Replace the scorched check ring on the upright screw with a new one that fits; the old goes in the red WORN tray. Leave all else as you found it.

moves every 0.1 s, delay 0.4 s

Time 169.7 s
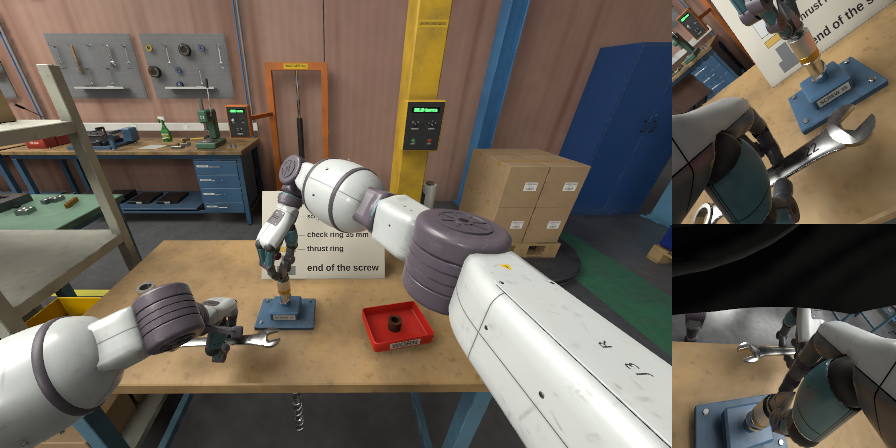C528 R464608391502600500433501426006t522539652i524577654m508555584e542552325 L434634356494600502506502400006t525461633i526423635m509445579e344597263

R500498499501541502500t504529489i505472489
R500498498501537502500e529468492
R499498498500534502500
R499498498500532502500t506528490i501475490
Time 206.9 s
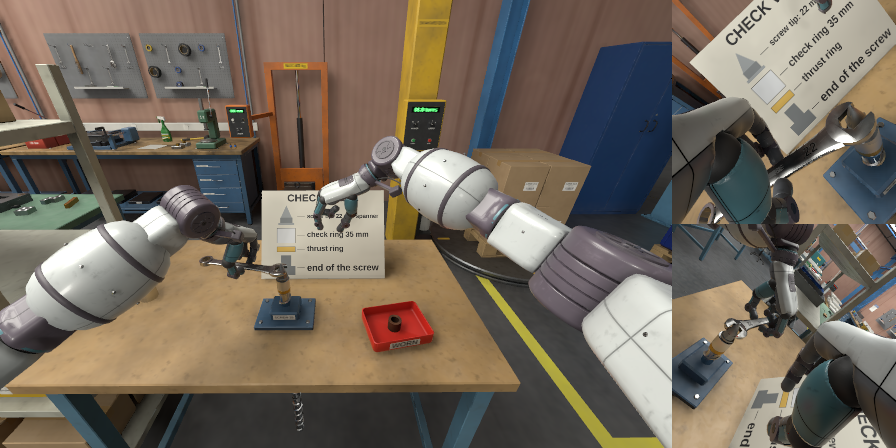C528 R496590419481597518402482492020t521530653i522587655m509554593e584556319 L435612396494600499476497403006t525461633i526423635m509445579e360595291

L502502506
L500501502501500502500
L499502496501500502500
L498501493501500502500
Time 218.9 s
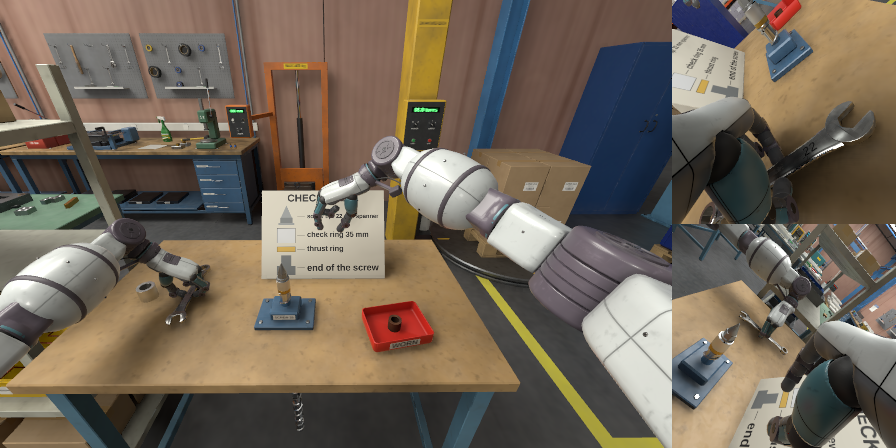C528 R496590419481597518402482492020t521530653i522587655m509554593e585557319 L386645407500599512401502489006t524460633i527423635m509445579e361595292

L500503500
L500503500
L500503500
L500499500
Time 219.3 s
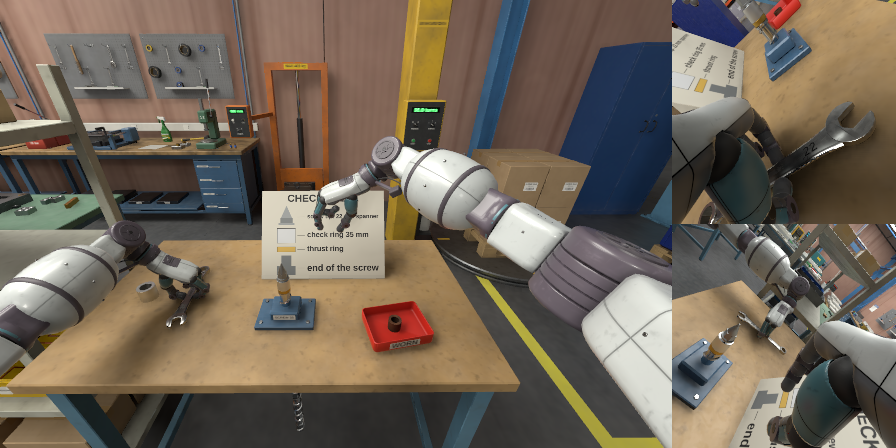C528 R496590419481597518402482492020t521530653i522587655m509554593e585557319 L386646406500599512401501488006t524460633i527423635m509445579e360595291

hold
hold
hold
hold
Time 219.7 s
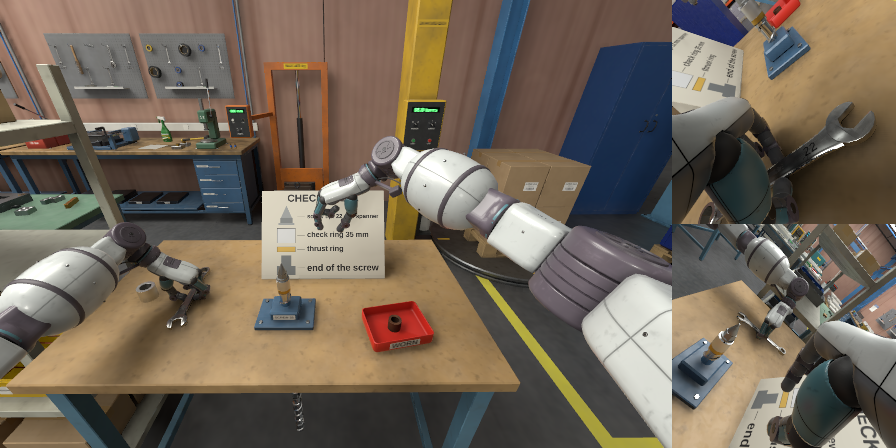C528 R496590419481597518402482492020t521530653i522587655m509554593e584557319 L386647407500599512401502488006t524460633i527423635m509445579e360596291

hold
L500500500t502492497i501508496
Lt501497499i500504499
L500499500t499500500i500500501
Lt499500500i500499500
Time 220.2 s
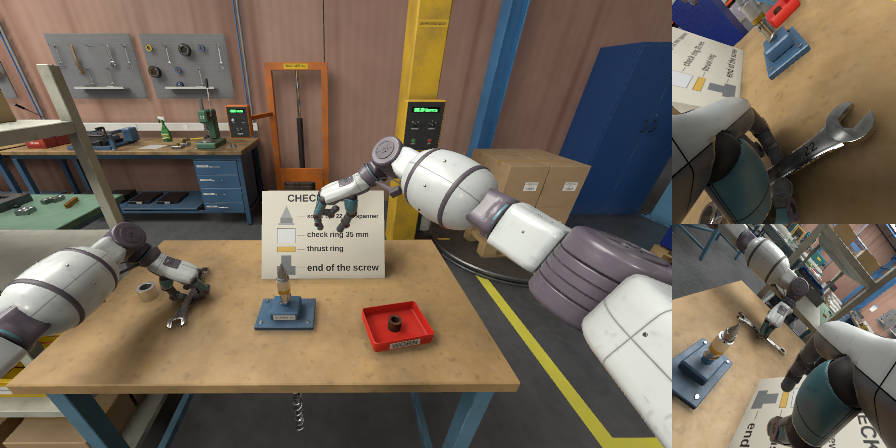C528 R496590419481597518402482492020t521530653i522587655m509554593e585557319 L386647407500599512401502488006t524460633i527423635m509445579e360596291

Lt500500499
Lt500500499i500499499
Lt500503500i500497500m500500501
Lt500507501i499494500m500501504
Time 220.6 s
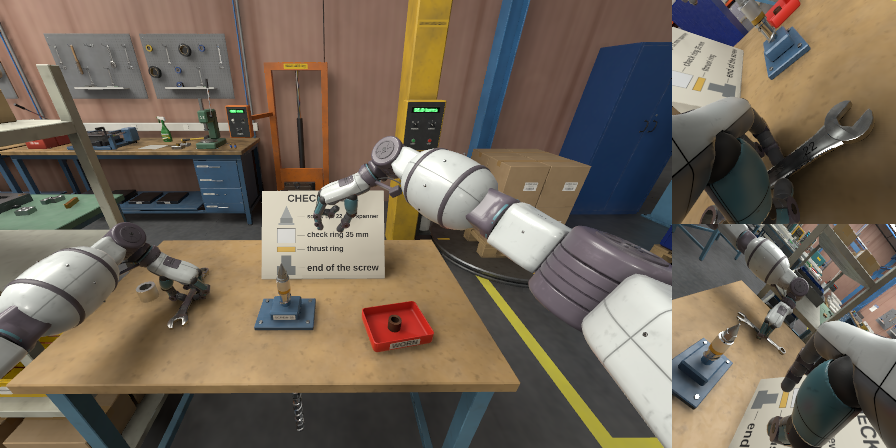C528 R496590419481597518402482492020t521530653i522587655m509554593e584557319 L386647407500599512401502488008t525462633i527423635m509445579e360596291

Lt500510501i498491500m500501508
Lm500501509
Lm500500508
Lm500500505
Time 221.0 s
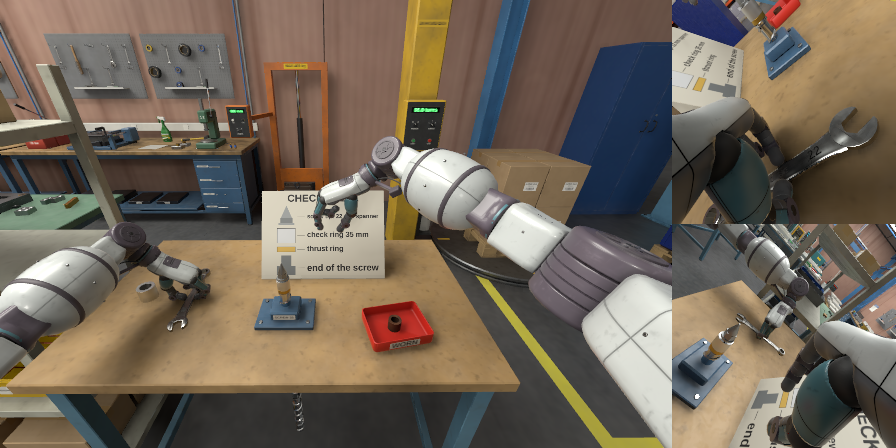C528 R496590419481597518402482492020t521530653i522587655m509554593e584557319 L386647407500599512401502488009t524463633i527421635m509445579e360596291

Lm500500503
hold
L500499500m500500501
L500498500
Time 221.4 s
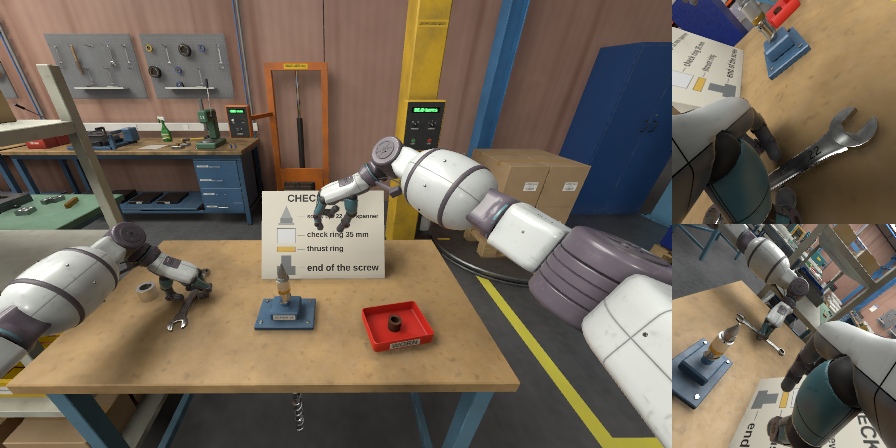C528 R496590419481597518402482492020t521530653i522587655m509554593e584557319 L386647407500599512401502488023t524472633i525412635m509446589e360596291

hold
L500497500
L500496500
L500489500
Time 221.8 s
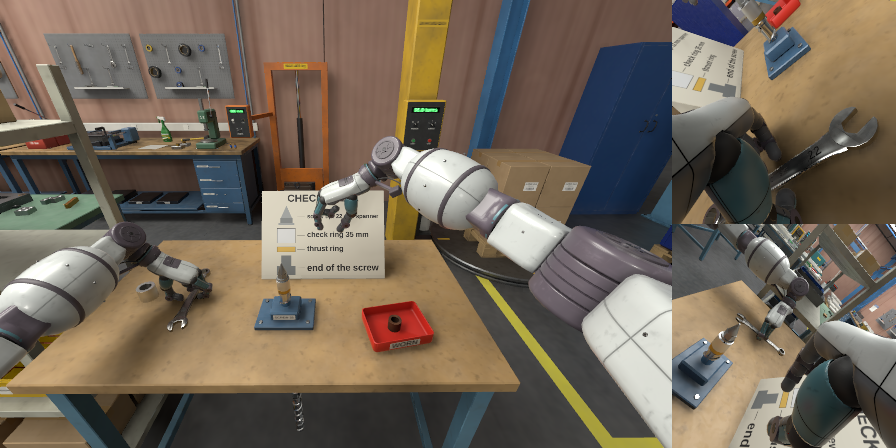C528 R496590419481597518402482492020t521530653i522587655m509554593e584557319 L386647407500599512401502488023t524472634i525412635m509446592e360596291

L500480499
L501467497501500501500
L503458492502500502500
L506455484504500503500
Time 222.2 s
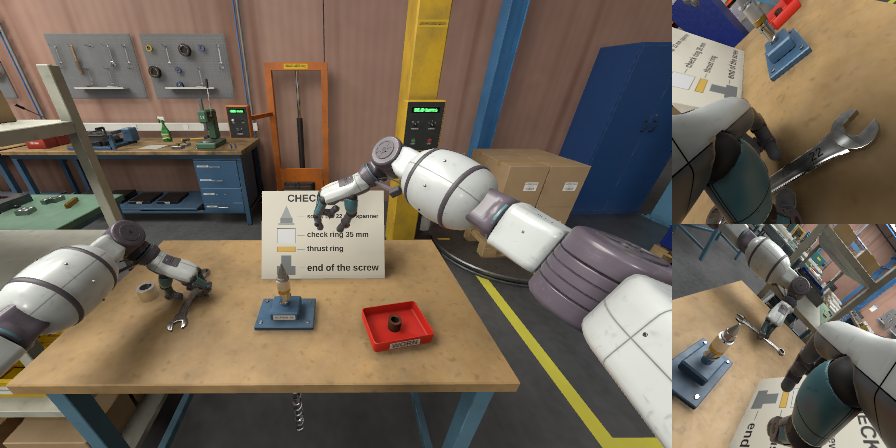C528 R496590419481597518402482492020t521530653i522587655m509554593e584557319 L386645407500599512401502488023t524472634i525412635m509446592e360595291

L508457477506499504500
L508464476506500503500
L507472480505500503500e479485478
L505481486503500502500
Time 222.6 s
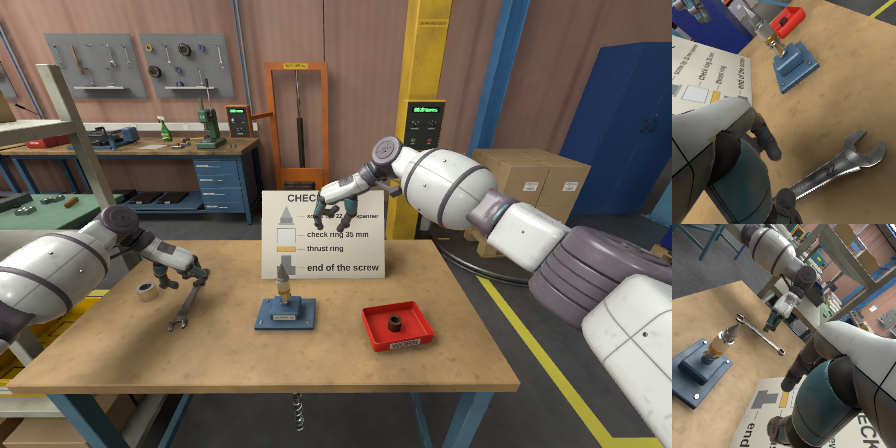C528 R496590419481597518402482492020t521530653i522587655m509554593e584557319 L387632405498599515401500488023t524473634i525412635m509446592e357592289

L504486491503500501500
L502492495
hold
L500500500
